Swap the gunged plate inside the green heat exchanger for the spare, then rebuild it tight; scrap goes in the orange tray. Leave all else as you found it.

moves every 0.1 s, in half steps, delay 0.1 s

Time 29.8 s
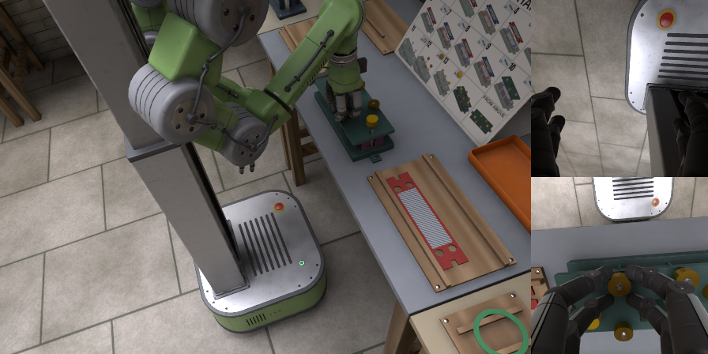C552 R521679433500600500498500600013t518486647i518514647m482515647r482486646e465640386 L439770489473596505527512405126t518574647i518426647m482426647r482574647e408650486

R500500500500620500500e498500499
R501502498500620500500e500502500
R503504500500620500500e500504500
R501506498500620500500t500504500i500497500m500497500r500502500e500506500
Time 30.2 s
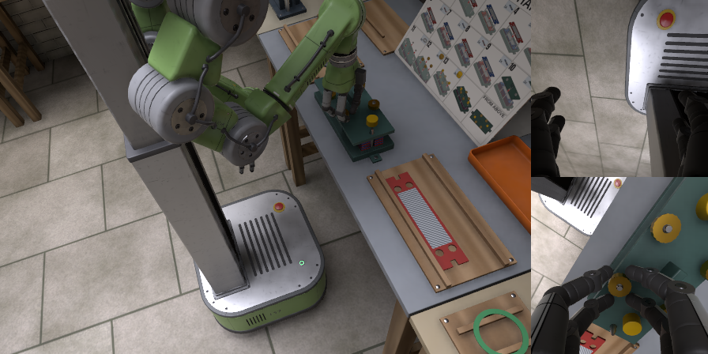C552 R521679433500600500575500566013t518486647i518514647m482514647r482486646e465640386 L439770489473596505527512405126t518574647i518426647m482426647r482574647e408650486

R500508500500620500500t500506500i500495500m500494500r500505500
R500506500501612498500t500506500i500495500
R500506500500572500500t500506500i500502501m500494500r500505500
R500504500500520500500t500505499m500500499r500505500
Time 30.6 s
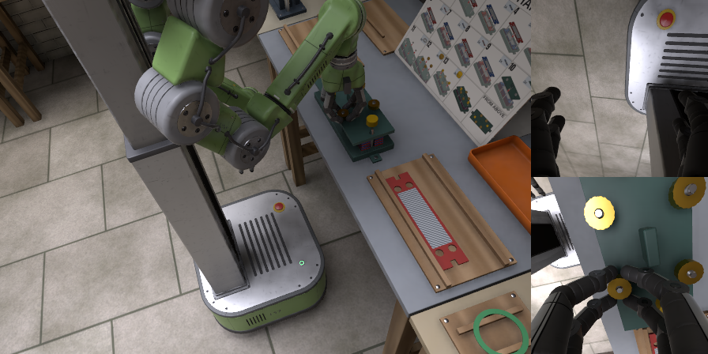C552 R521680433500600500600500502002t518492647i518509647m482510647r482490647e466643387 L439770489473596505527512405126t518574647i518426647m482426647r482574647e407650486

R500500500500456500500r500505500
R500500500500408500500i500498499m500497499r500501499
R501500498500384500500t500514492i500478489m500477489r500520488e494472495 Le500502500
R500500500500378500500t499527483i500463475m500461474r500536474
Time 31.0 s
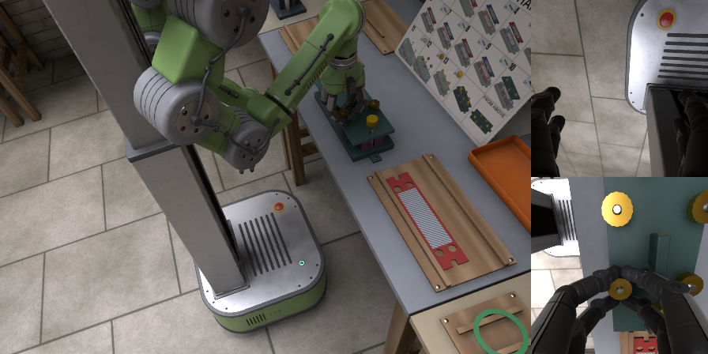C552 R521681433500600500592500539000t519495646i518509646m482508646r482493646e465643386 L439770489473596505527512405126t518574647i518426647m482426647r482574647e407650486

R500498500500380500500t499534474i500454461m500455460r500545461 L500500500
R500498500500380500500t499529477i500457463m500456462r500544462
R500498500500380500500t499529477m500460464
R500496500500380500500
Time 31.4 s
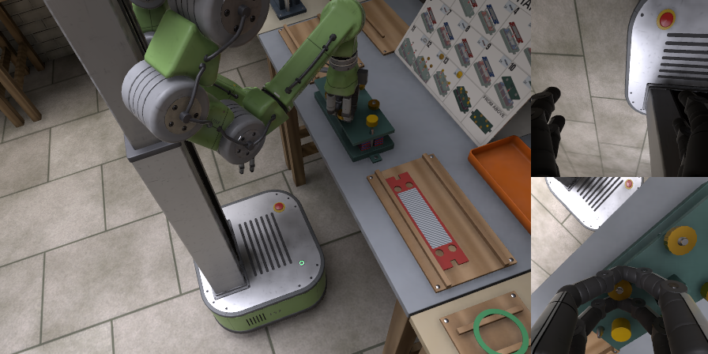C552 R521681433500600500530500596000t519500644i518507645m482501643r482495645e464638385 L439770489473596505527512405126t518574647i518426647m482426647r482574647e407650486

R500496500500378500500
R500498500500378500500
R500498500500380500500t499527479e498490499
R500498500500380500500i500455461e500500500 Le503498500
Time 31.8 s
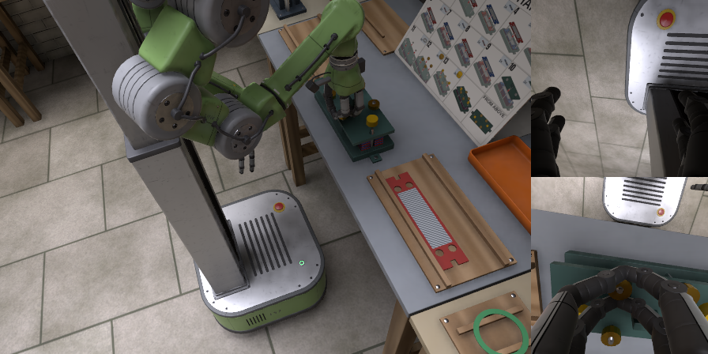C552 R521681433500600500437500578000t519503642i518508646m482502643r482494645e463633385 L439770489473596505527512405126t518574647i518426647m482426647r482574647e407650486

R500498500500380500500
R500498500500380500500r500545461e500498500
R498498499500380500500m500461466e500504500
R498498499500380500500e500508500 Le503498500
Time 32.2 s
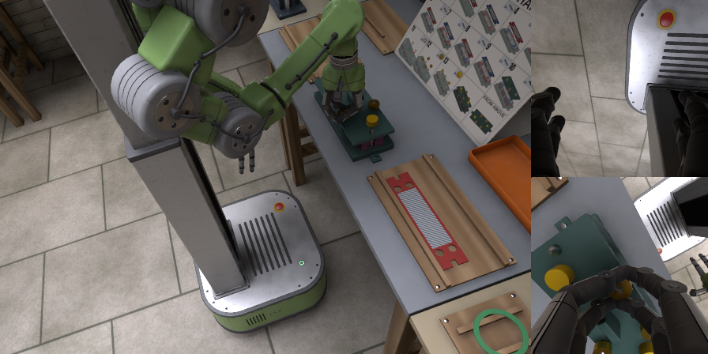C552 R521681433500600500401500513000t520503642i518509647m482500643r482494645e464632385 L439770489473596505527512405126t518574647i518426647m482426647r482574647e407650486

R498498499500378500500
R498500499500380500500i500453459e498498499
R498500499500380500500e500502500
R501498498500380500500e500504500
